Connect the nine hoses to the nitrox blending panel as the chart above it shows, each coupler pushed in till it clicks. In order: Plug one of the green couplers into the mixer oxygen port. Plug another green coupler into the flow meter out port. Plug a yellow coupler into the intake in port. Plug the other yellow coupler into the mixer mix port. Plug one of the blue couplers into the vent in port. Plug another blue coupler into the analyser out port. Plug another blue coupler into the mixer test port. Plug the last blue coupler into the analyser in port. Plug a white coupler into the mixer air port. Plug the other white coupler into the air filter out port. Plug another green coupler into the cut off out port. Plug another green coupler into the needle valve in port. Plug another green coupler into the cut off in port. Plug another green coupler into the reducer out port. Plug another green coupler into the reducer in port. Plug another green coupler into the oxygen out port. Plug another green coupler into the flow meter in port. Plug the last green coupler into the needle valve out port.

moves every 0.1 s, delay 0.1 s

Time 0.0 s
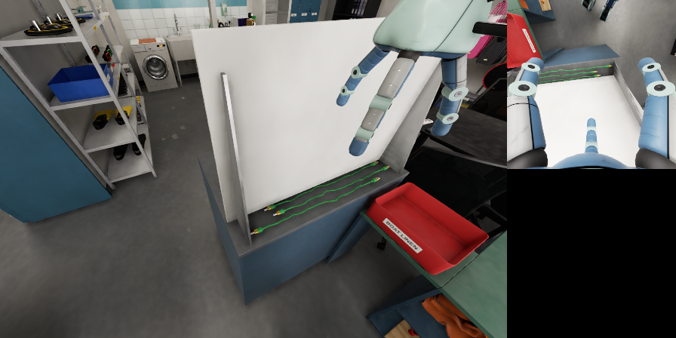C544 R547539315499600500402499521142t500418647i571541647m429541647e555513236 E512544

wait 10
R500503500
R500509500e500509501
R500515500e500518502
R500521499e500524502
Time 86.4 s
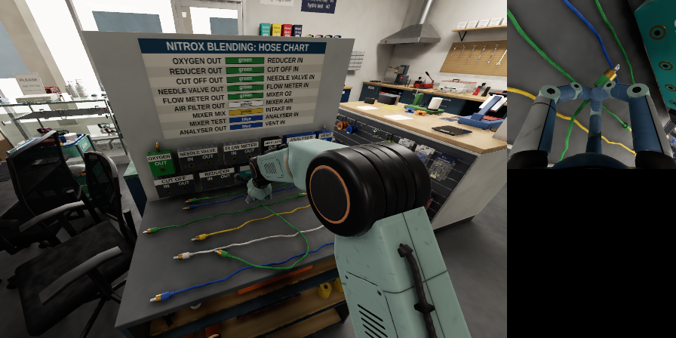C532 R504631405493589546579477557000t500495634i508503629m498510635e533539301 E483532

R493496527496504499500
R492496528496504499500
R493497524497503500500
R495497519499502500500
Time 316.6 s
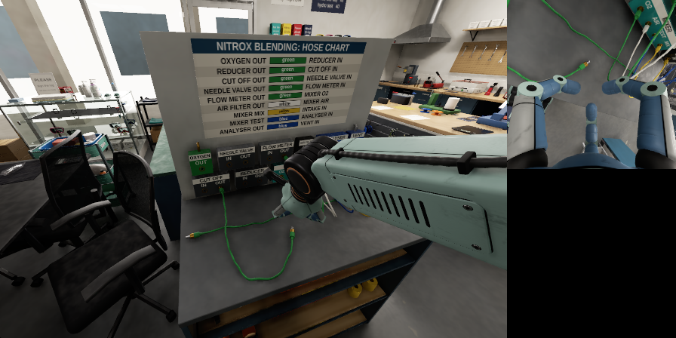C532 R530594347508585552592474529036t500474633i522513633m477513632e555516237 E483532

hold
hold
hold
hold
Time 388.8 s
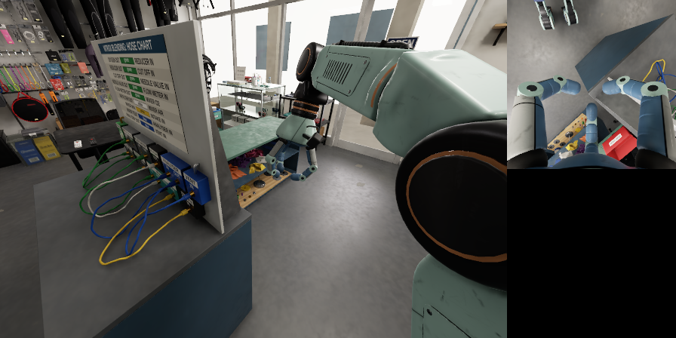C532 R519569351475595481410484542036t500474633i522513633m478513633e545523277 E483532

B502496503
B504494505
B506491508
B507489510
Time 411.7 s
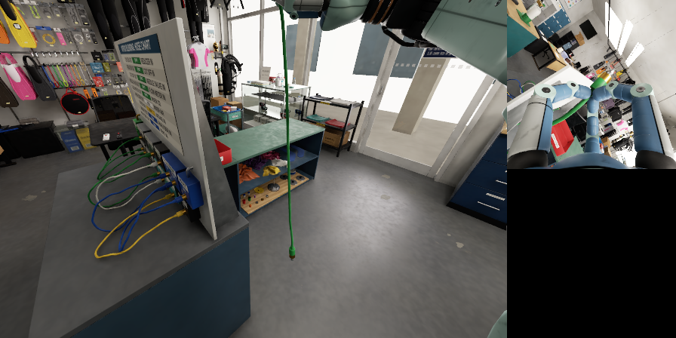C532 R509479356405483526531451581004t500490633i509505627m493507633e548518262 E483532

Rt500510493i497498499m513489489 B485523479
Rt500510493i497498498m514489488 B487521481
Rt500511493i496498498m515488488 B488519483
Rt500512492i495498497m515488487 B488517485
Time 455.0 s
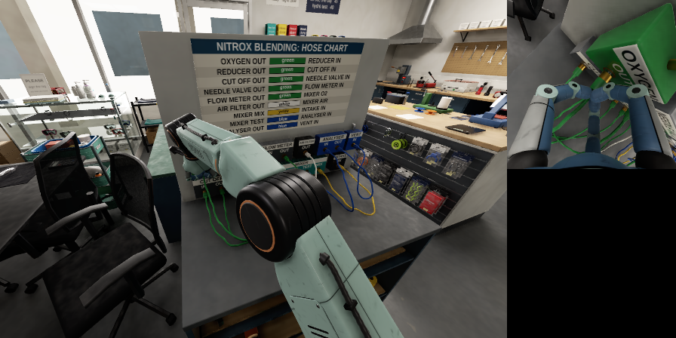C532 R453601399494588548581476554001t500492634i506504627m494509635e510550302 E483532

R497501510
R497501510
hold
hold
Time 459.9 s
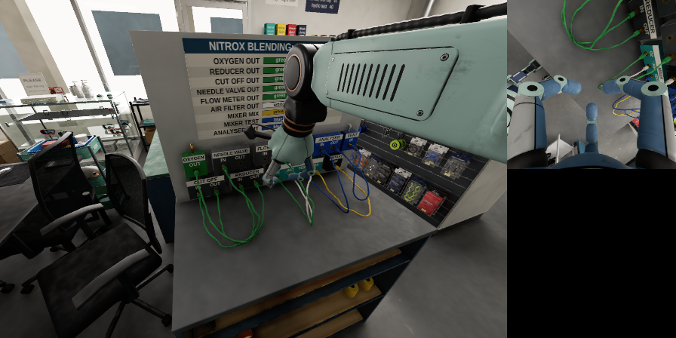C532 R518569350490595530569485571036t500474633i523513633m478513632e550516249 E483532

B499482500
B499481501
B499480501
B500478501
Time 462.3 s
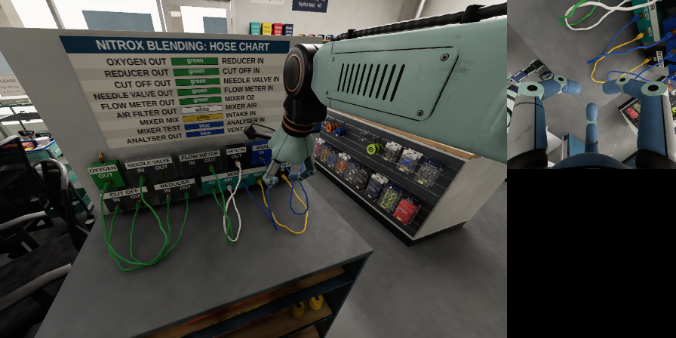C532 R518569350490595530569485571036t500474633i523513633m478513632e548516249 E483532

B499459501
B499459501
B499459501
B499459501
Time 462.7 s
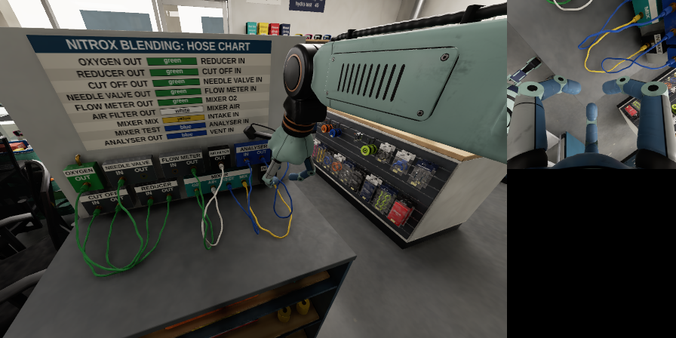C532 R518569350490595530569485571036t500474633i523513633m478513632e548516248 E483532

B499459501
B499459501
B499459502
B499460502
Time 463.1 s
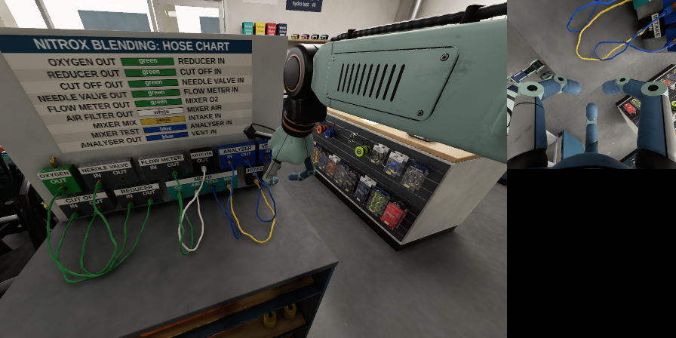C532 R518569350490595530569485571036t500474633i523513633m478513632e550516249 E483532

B498460501
B498460500
B499460501
B499461501
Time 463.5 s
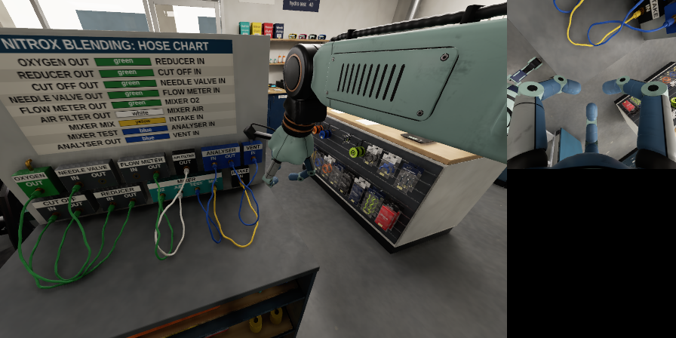C532 R518569350490595530569485571036t500474633i523513633m478513632e548516249 E483532

B499461501
B499462501
B499463501
B499464501
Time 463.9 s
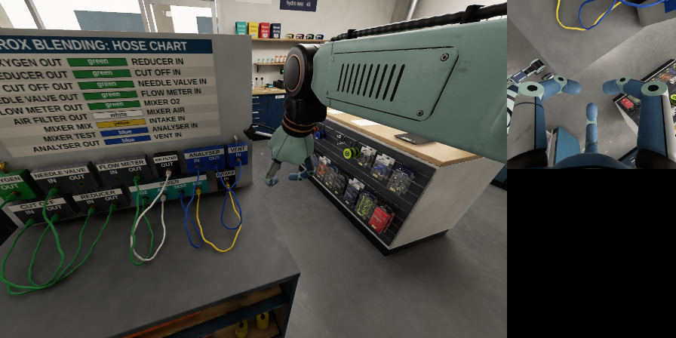C532 R518569350490595530569485571036t500474633i523513633m478513632e550516249 E483532

B499465501
B499465501
B499466501
B499467501
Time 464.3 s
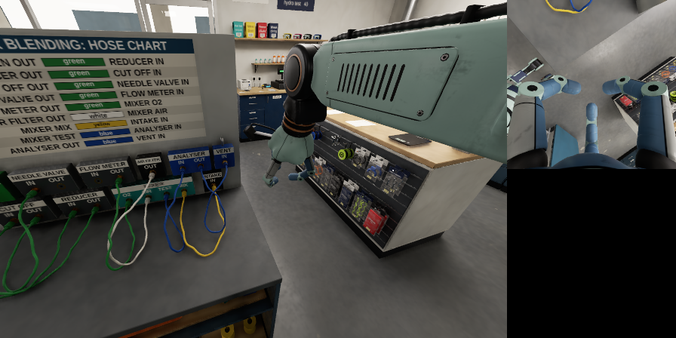C532 R518569350490595530569485571036t500474633i523513633m478513632e550516249 E483532

B499468501
B499470501
B499471501
B499473500
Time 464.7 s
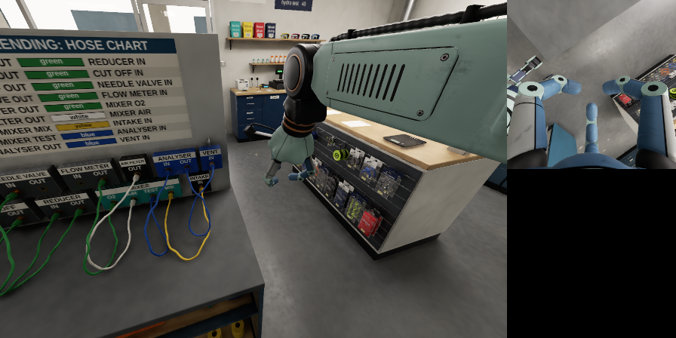C532 R518569350490595530569485571036t500474633i523513633m478513632e550516249 E483532

B499474500
B499475501
B499476501
B499477501
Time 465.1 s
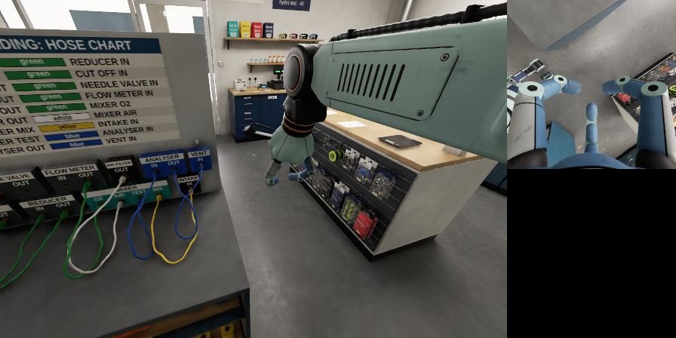C532 R518569350490595530569485571036t500474633i523513633m478513632e549516249 E483532

B500479500
B500480500
B500482500
B499484501
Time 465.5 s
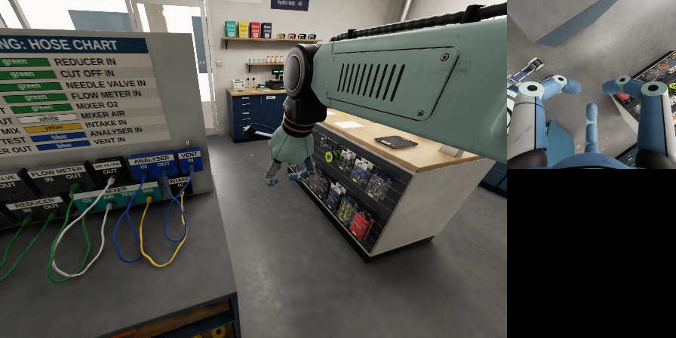C532 R518569350490595530569485571036t500474633i523513633m478513632e550516249 E483532

B499485501
B499487500
B500488500
B500490500
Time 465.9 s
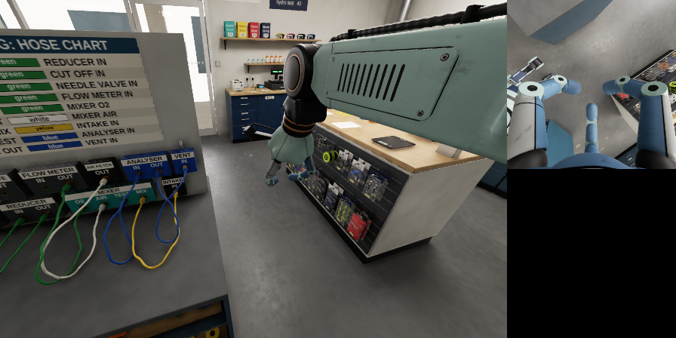C532 R518569350490595530569485571036t500474633i523513633m478513632e550516249 E483532

B500492500
B500494500
B500495501
hold
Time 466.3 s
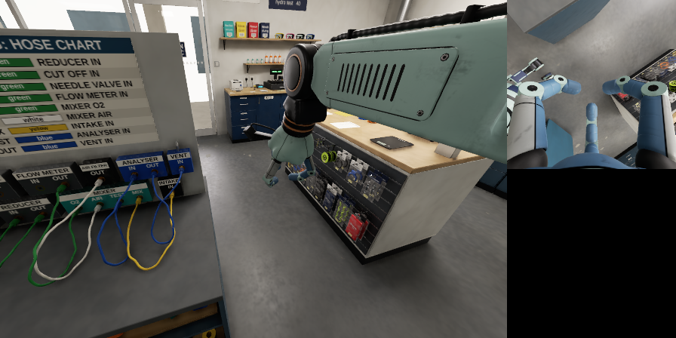C532 R518569350490595530569485571036t500474633i523513633m478513632e550516249 E483532

hold
B500499500
B502497502
B503495504
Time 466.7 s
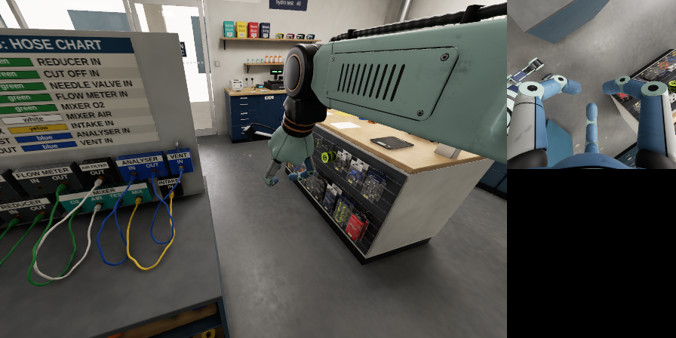C532 R518569350490595530569485571036t500474633i523513633m478513632e551516250 E483532

B505493507
B506490509
B508488510
B509487511
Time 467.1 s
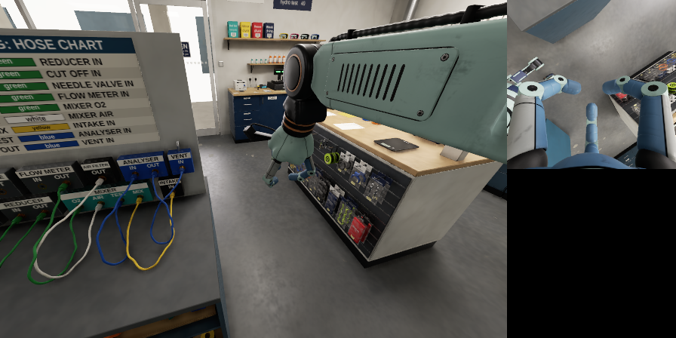C532 R518569350490595530569485571036t500474633i523513633m478513632e550516249 E483532

B510485514
B511483516
B513481517
B515479519
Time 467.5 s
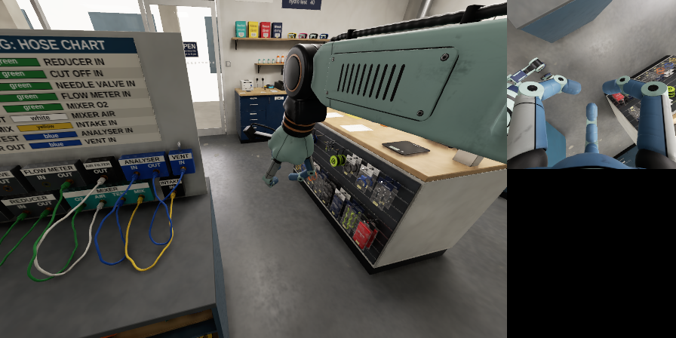C532 R518569350490595530569485571036t500474633i523513633m478513632e550516248 E483532

B516477521
B517475523
B518474524
B519472525
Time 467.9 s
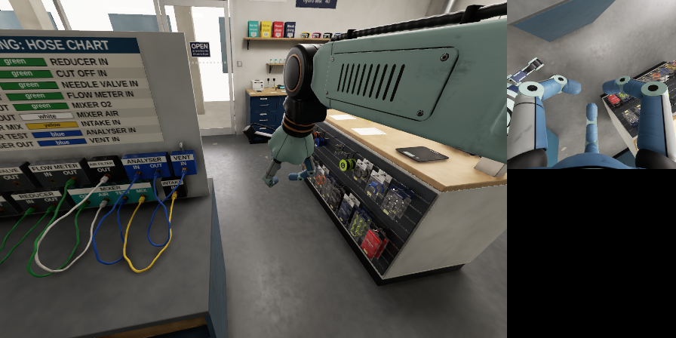C532 R518569350490595530569485571036t500474633i523513633m478513632e549516248 E483532

B520471526
B521469528
B522468530
B523467531
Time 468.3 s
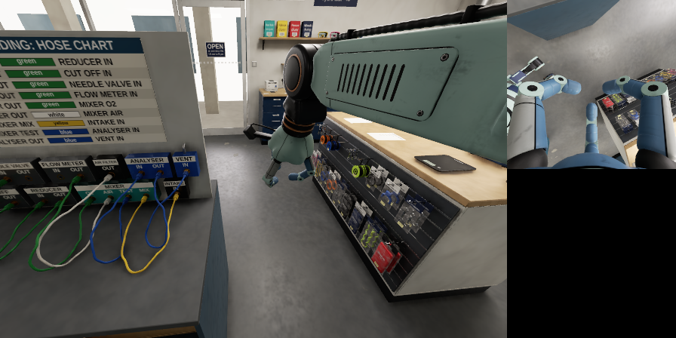C532 R518569350490595530569485571036t500474633i523513633m478513632e550516249 E483532

B524466531
B524465532
B525464533
B526463534
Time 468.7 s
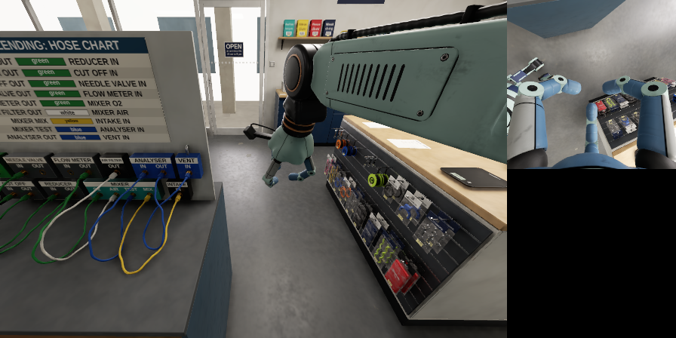C532 R518569350490595530569485571036t500474633i523513633m478513632e550516249 E483532

B527462535
B527461536
B527461536
B528461536
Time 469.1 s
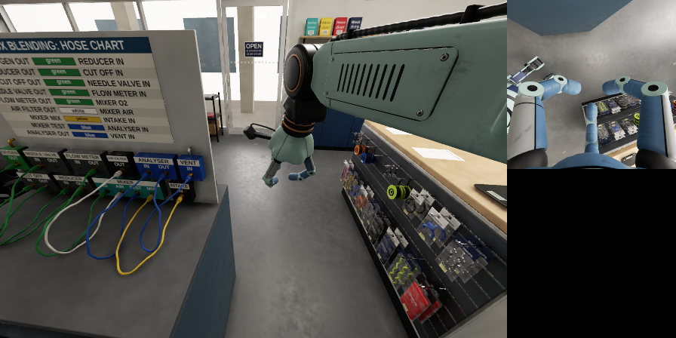C532 R518569350490595530569484571036t500474633i523513633m478513632e550516249 E483532

B528461536
B528460536
B528460537
B528460537
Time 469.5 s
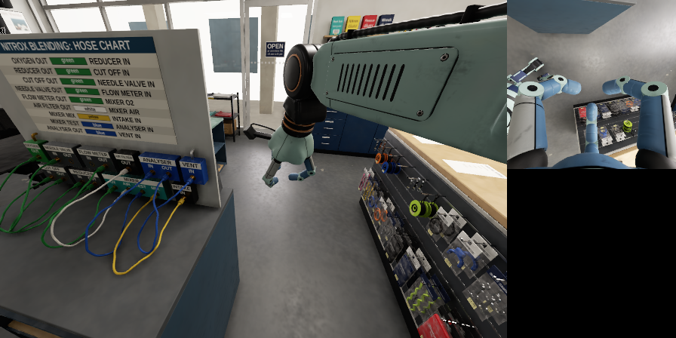C532 R518569350490595530569485571036t500474633i523513633m478513632e550516249 E483532

B528460537
B528460536
B528461536
B527461536
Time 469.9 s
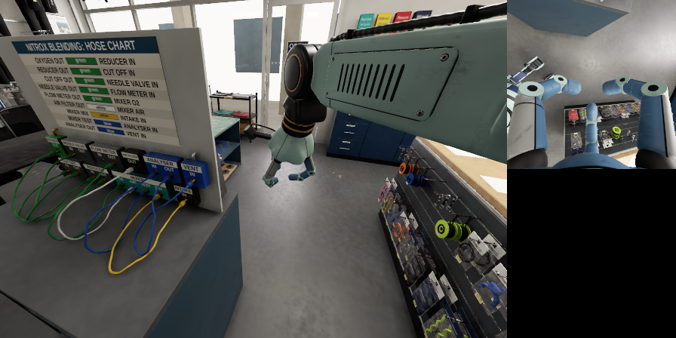C532 R518569350490595530569485571036t500474633i523513633m478513632e550516249 E483532

B527462536
B526462535
B526463534
B525464532
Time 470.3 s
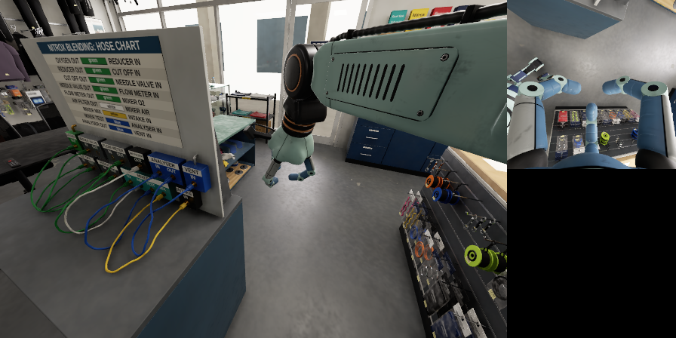C532 R518569350490595530569485571036t500474633i523513633m478513632e549516247 E483532

B524465532
B523467531
B523468530
B522469529
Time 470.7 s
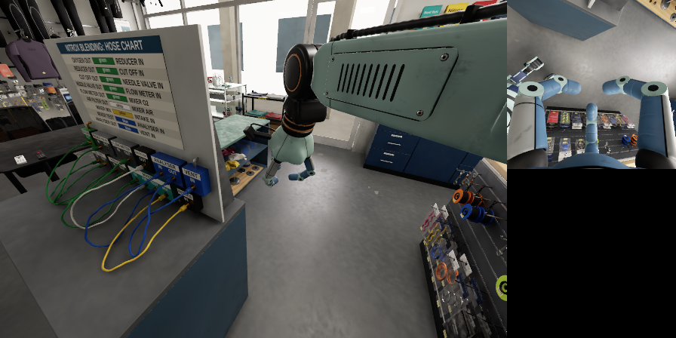C532 R518569350490595530569485571036t500474633i523513633m478513632e550516249 E483532

B520470527
B519471526
B519473524
B518475523
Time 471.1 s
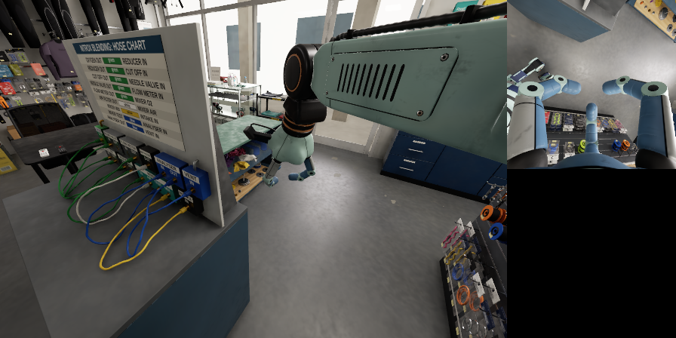C532 R518569350490595530569485571036t500474633i523513633m478513632e549516248 E483532

B516476522
B515478520
B513480518
B512482516
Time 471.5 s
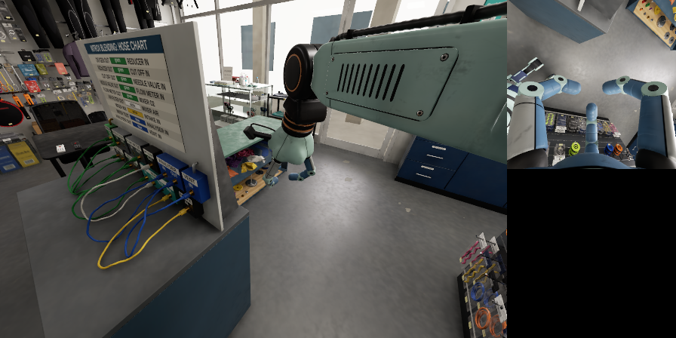C532 R518569350490595530569485571036t500474633i523513633m478513632e549516248 E483532

B511484515
B510486513
B508488511
B507489510
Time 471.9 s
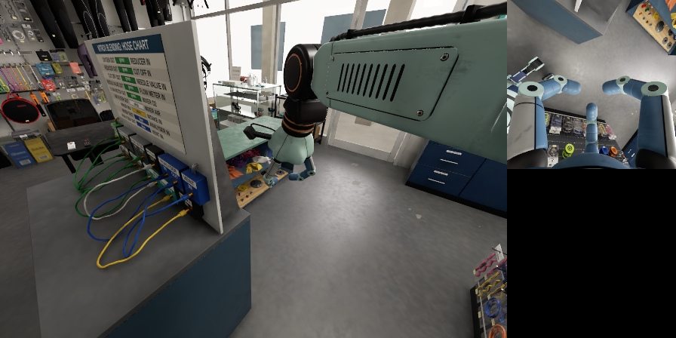C532 R518569350490595530569485571036t500474633i523513633m478513632e550516248 E483532

B506491508
B504494505
B502496503
hold
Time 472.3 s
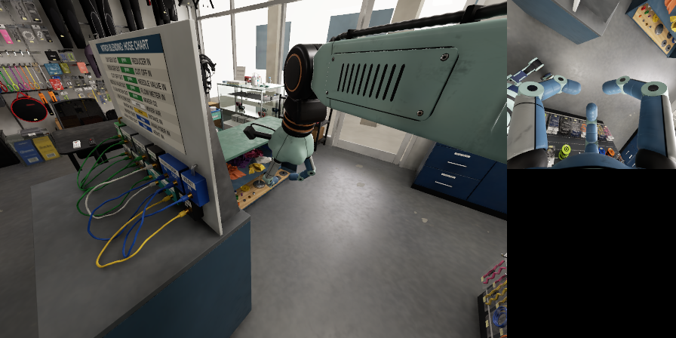C532 R518569350490595530569485571036t500474633i523513633m478513632e550516249 E483532

B501499501
B502498502
B503496504
B504493506
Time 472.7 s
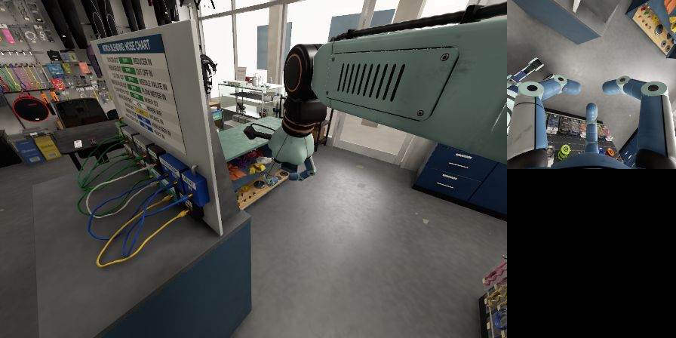C532 R518569350490595530569485571036t500474633i523513633m478513632e550516249 E483532

B506491508
B507489510
B508487511
B509485513
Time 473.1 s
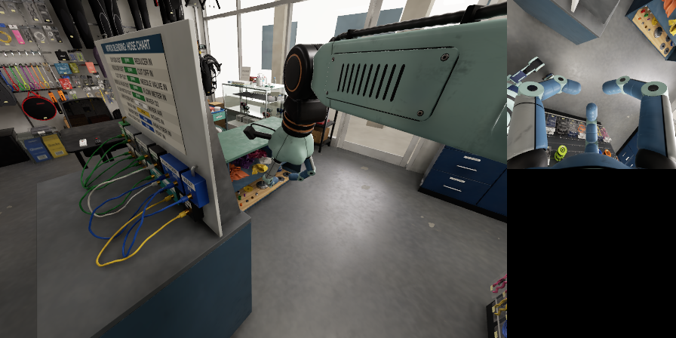C532 R518569350490595530569485571036t500474633i523513633m478513632e550516249 E483532

B511483515
B512482516
B513480518
B514478520
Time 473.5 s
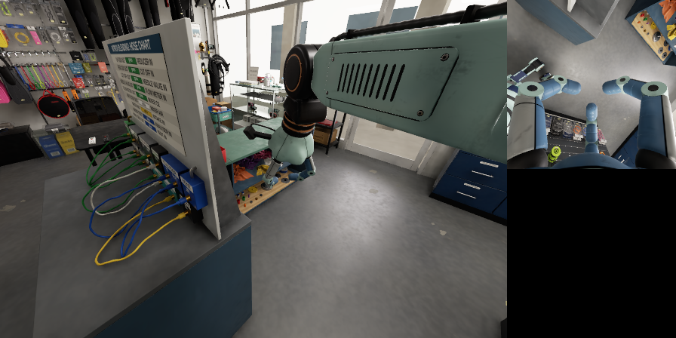C532 R518569350490595530569485571036t500474633i523513633m478513632e551516249 E483532

B515476521
B517475523
B518473524
B519472525
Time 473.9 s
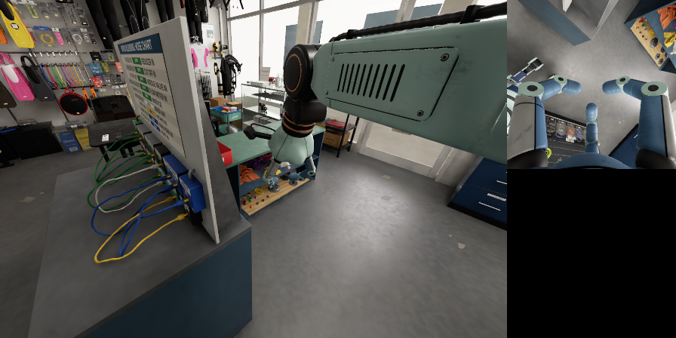C532 R518569350490595530569485571036t500474633i523513633m478513632e550516249 E483532

B520470527
B520469528
B521468529
B522466530
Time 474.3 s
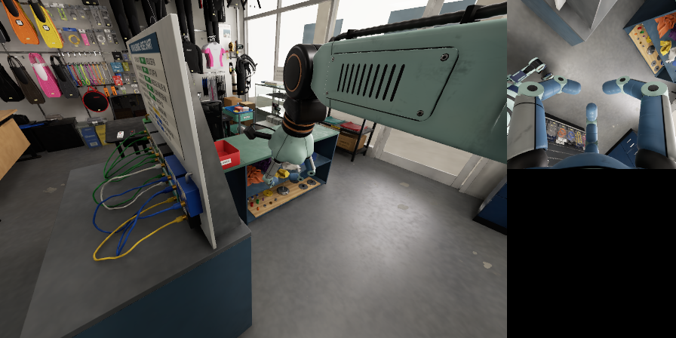C532 R518569350490595530569485571036t500474633i523513633m478513632e549516248 E483532

B523466531
B524465532
B524464533
B524463533
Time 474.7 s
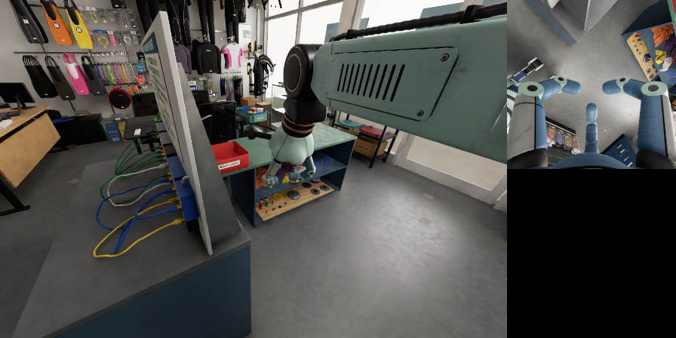C532 R518569350490595530569485571036t500474633i523513633m478513632e550516249 E483532

B525462534
B526461535
B526461535
B527461535
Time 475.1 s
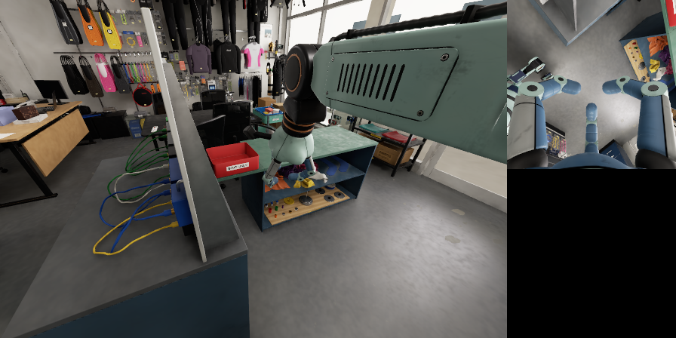C532 R518569350490595530569485571036t500474633i523513633m478513632e550516249 E483532

B527461535
B527460536
B527460537
B526460536
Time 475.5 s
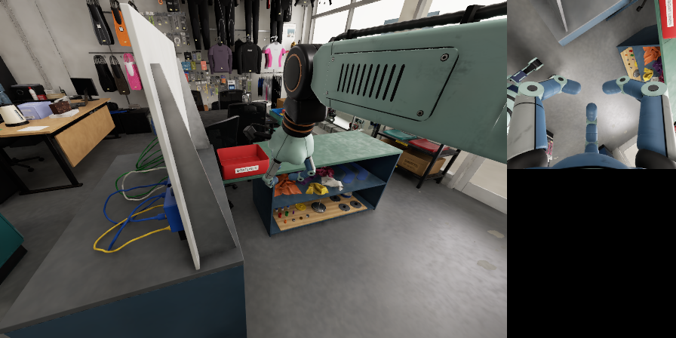C532 R518569350490595530569485571036t500474633i523513633m478513632e549516247 E483532

B527460536
B527460536
B527460536
B525462534
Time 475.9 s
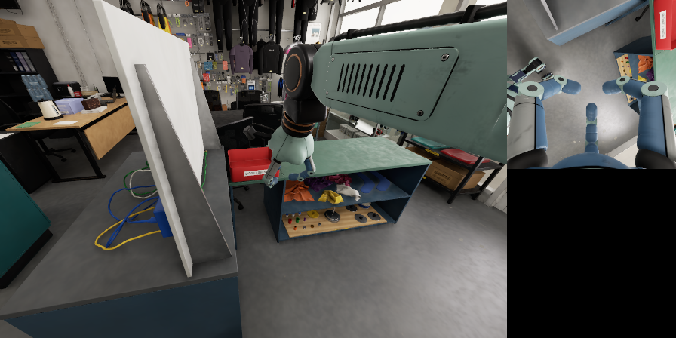C532 R518569350490595530569485571036t500474633i523513633m478513632e548516247 E483532

B525462534
B525462534
B525463533
B524464533
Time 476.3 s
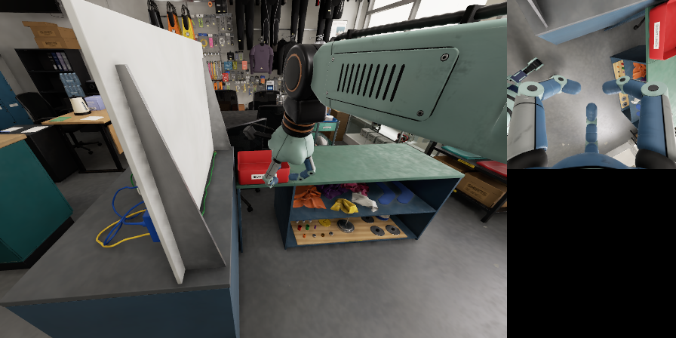C532 R518569350490595530569485571036t500474633i523513633m478513632e550516249 E483532

B524465532
B523466531
B522466530
B521467529
